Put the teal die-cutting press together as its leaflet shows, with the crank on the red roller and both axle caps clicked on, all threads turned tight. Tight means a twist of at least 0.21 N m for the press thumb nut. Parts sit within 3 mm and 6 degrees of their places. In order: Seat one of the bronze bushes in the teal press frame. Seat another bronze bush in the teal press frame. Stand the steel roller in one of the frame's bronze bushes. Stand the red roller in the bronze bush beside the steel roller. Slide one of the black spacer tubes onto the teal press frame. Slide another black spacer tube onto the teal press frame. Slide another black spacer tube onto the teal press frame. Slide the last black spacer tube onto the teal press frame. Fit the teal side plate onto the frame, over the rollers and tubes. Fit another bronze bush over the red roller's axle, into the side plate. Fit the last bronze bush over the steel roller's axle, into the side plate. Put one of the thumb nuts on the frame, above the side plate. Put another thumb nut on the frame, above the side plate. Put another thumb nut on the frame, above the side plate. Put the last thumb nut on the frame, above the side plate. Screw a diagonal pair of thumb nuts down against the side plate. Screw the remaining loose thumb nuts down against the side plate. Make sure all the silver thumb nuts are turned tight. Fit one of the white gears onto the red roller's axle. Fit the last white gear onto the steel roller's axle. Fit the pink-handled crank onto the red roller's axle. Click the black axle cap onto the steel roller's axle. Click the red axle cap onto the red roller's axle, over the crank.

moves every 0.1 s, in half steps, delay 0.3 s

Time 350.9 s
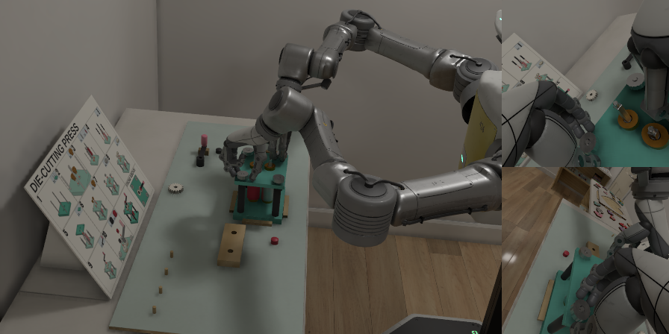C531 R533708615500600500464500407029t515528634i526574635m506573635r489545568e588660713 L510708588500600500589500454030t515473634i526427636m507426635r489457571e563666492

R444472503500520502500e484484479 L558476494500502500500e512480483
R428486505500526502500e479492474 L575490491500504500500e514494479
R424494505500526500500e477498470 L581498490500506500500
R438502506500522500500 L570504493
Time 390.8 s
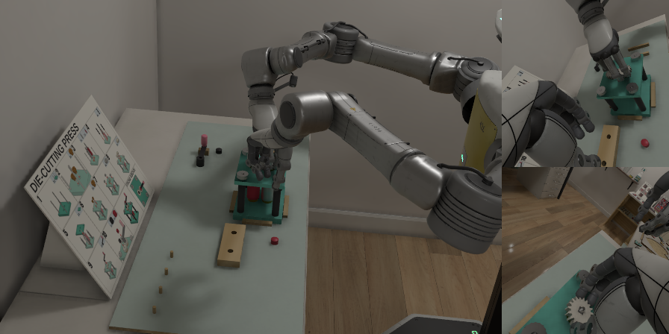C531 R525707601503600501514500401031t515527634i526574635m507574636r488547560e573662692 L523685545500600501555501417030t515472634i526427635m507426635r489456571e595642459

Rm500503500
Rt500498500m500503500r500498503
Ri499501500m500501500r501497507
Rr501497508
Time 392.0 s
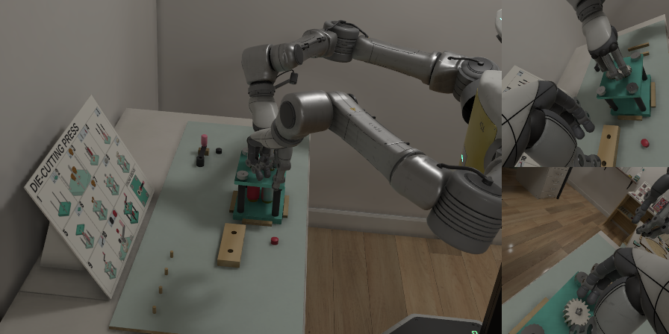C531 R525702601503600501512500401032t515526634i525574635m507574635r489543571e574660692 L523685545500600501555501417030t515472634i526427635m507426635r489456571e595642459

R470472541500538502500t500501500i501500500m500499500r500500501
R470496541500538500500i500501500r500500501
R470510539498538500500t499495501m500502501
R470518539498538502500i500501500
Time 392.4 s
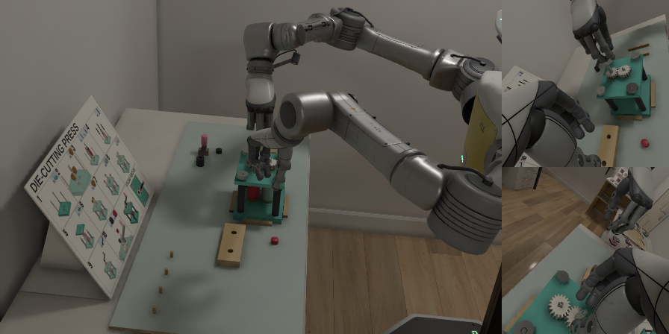C531 R519692608502600500489501401020t516534633i525570635m507570634r489544570e577652697 L523685545500600501555501417030t515472634i526427635m507426635r489456571e595643459

R470524541500538502500
R470528541500538502500e512500519
R470528539500538502500
R470528539500538502500
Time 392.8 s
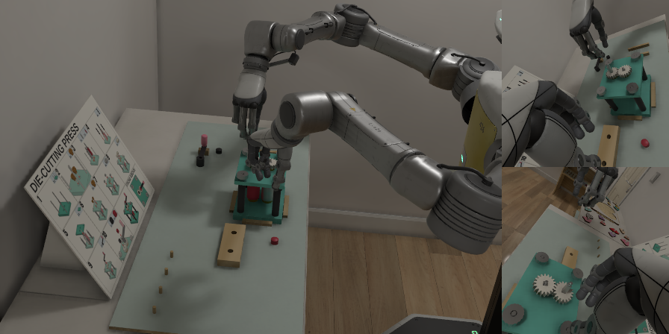C531 R512696617502600499461500408027t515529634i526573635m507572635r489543571e581653703 L523685546500600501555501417030t515472634i526427635m507426635r489456571e595643459

R470528541500538502500
R470528541500538502500
R470528539502538502500
R469528537502538502500
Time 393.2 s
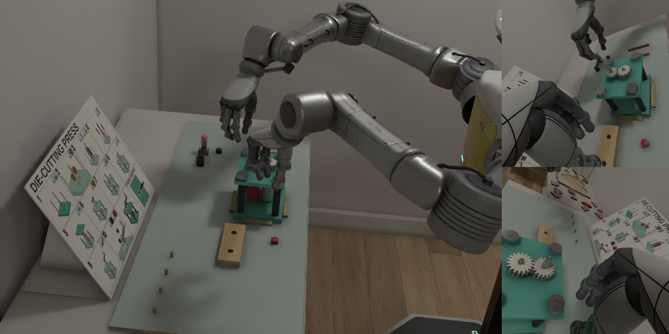C531 R505702625502600499437500423027t515529634i526573635m507572635r489543571e583653706 L523685545500600501555501417030t515472634i526427635m507426635r489456571e595642459

R470528539500538502500
R470528541500538502500
R470528541502538502500
R470528539502538502500e493516495
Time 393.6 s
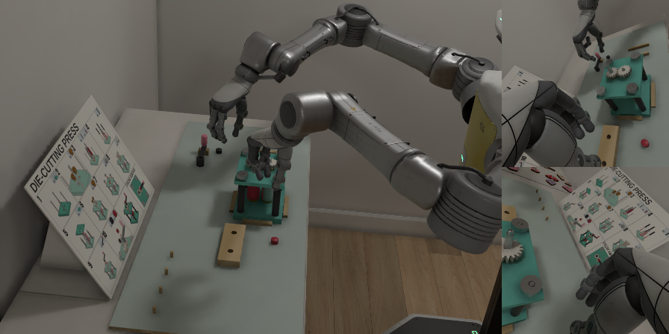C531 R498708633501600499418500443027t515529634i526573635m507572635r489543571e584655708 L523685545500600501555501417030t515472634i526427635m507426635r489456571e595642459

R470530539502538502500e491514491
R470530539502538502500
R470528539500538502500
R470528539500538502500
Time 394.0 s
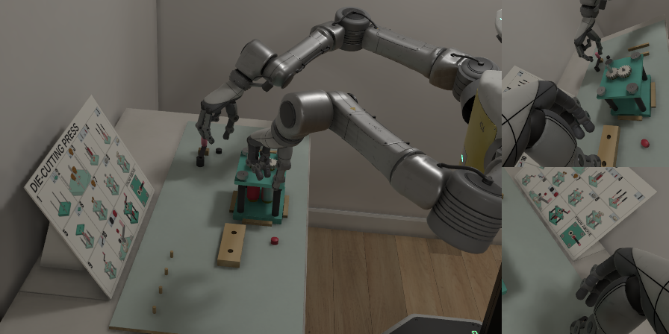C531 R491715642501600499405500469027t515529634i526573635m507572635r489543571e583658708 L523685546500600501555501417030t515472634i526427635m507426635r489456571e595642459

R470528539502538500500
R473526533502534500500
R480518524502526502500
R489510515502516502500
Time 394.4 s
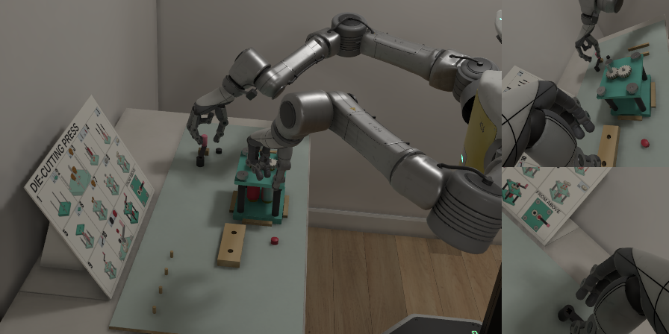C531 R484721650500600499400500496027t515529634i526573635m507572635r489543571e581662705 L523685546500600501555500417030t515472634i526427635m507426635r489456571e595642459

hold
hold
R502502502
R500524504
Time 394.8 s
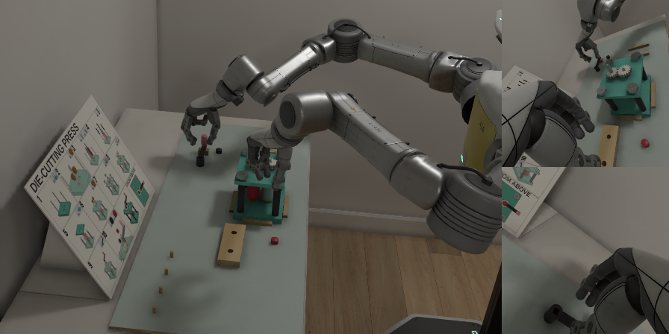C531 R480724654500600500400500510027t515529634i526573635m507572635r489543571e580665703 L523685546500600501555500417030t515472634i526427635m507426635r489456571e595642459

R500544504500498500500
R502546502e495524494
R502534500t500502500i500499500m500498500
R504516500t501505500i500496500m500495500
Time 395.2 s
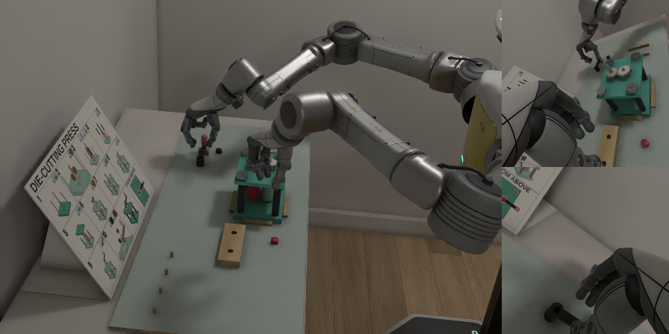C531 R480729654500600500400500509027t515529634i526573635m507572635r489543571e579668703 L523685545500600501555501417030t515472634i526427635m507426635r489456571e595642459

R504506500m500495500
Rt501504500i500496500m500495500
Rt501503500i500496500m500495500
Rt501503500i500496500m500495500
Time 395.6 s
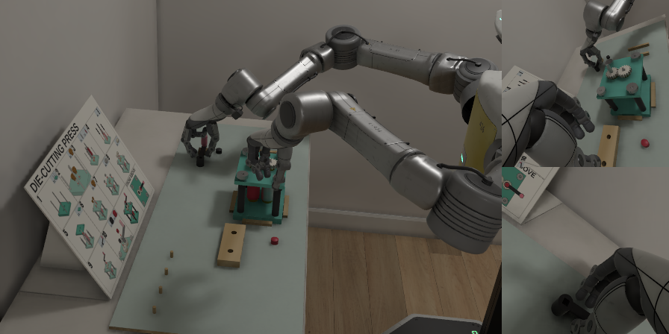C531 R480734654500600500400500509020t516533634i526569635m507568635r489543571e579670703 L523685546500600501555501417030t515472634i526427635m507426635r489456571e595642459

Rt501503500i500495500m500495500
R502494500t500499500i500495500m500499500
R502488502i500495500
R502478502t500501500i500499500m500498499
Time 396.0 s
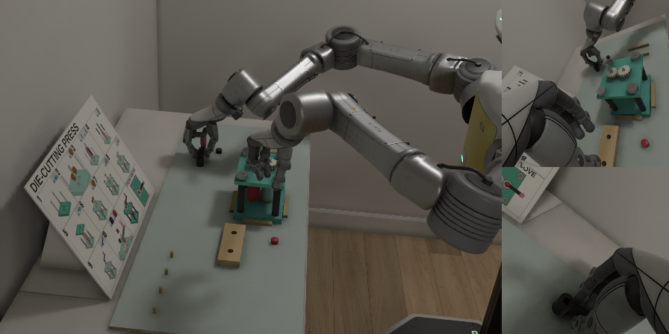C531 R480734654500600500400500509012t516535634i526565635m507563636r489543571e579670703 L523685546500600501555501417030t515472634i526427635m507426635r489456571e595642459

R502468500t501509498i499498499m500495498r500500499
R504462500t502516496i499496498m499493497r500500497
R504462500t502519494i498493497m499491496
R502474502t502517494i498492497r500500497
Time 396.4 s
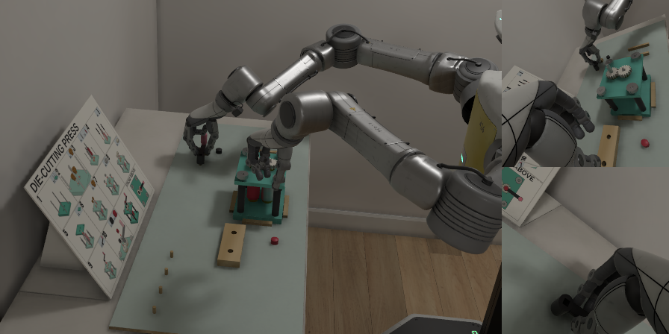C531 R480730654500600500400500508011t516535634i526562636m507562635r489543571e579668703 L523685546500600501555500417030t515472634i526427635m507426635r489456571e595642459

Rt501517494i498491497r500500497
Rt501516495i499491497r500500497
Rt501516495r500500497
R504496498500498500500t501516495r500501497
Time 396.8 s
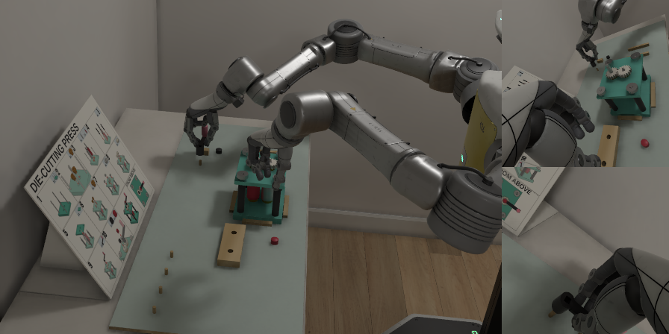C531 R480725654500600500400500509009t516537634i525562635m507562635r489543567e580665703 L523685545500600501555501417030t515472634i526427635m507426635r489456571e595642459

R509488487500490502500t501517494r500501497
R516476476500478502500t501517494r500501497
R523468466502470500500t501517494
R526464459502464500500t501517494r500501498e504474502
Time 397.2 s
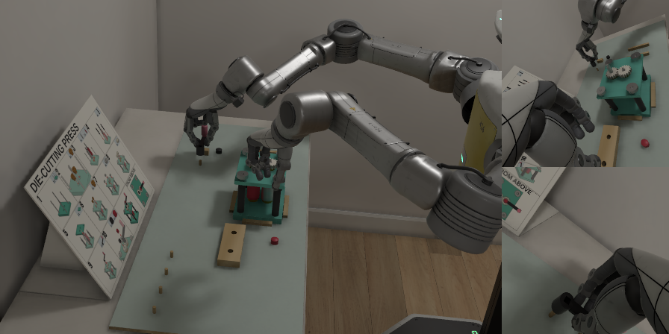C531 R481724653500600500400500505009t516537634i526562635m507562635r489544563e580665704 L523685546500600501555500417030t515472634i526427635m507426635r489456571e595642459

R528462455502462500500t501516495e504476502
R528462457500462502500t501516495r500502499e502478500
R528462457500462502500t501516495
R528466459502462500500t501517494
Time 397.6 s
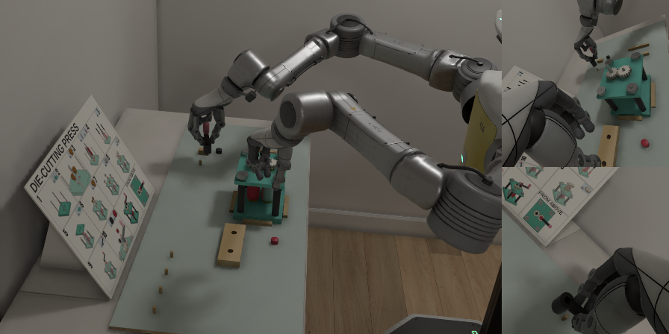C531 R486718645499600502402499481009t516537634i526562635m507562635r489545561e581660705 L523685545500600501555501417030t515472634i526427635m507426635r489456571e595642459

R528464457500462500500t501517494
R528464457500462500500t501517494
R528462457500462500500t500516494
R528462457500462502500t500516495
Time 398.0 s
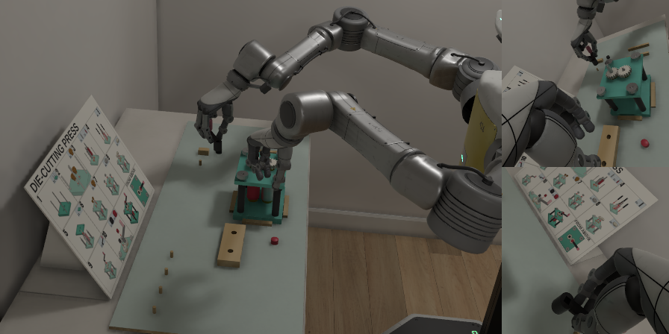C531 R491710635497600502411498454009t516537634i526562635m507562635r489547560e582655705 L523685546500600501555501417030t515472634i526427635m507426635r489456571e595642459

R528462457500462502500t500516495
R528464457500462500500t500517495
R528466457500462500500t500517494i498492497
R528466457500462502500t500517494e488488477
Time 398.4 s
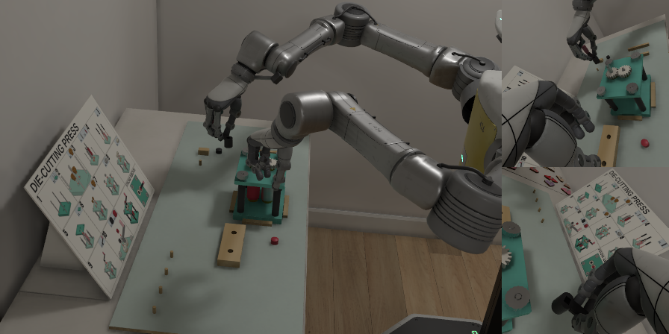C531 R497703626495600502428498431009t516536634i526562635m507562635r489547560e581652703 L523685546500600501555501417030t515472634i526427635m507426635r489456571e595642459

R528466457500462502500t500517494
R528466457500462500500t500517494
R528470459500462500500t500517494
R526470459500464502500t500517494
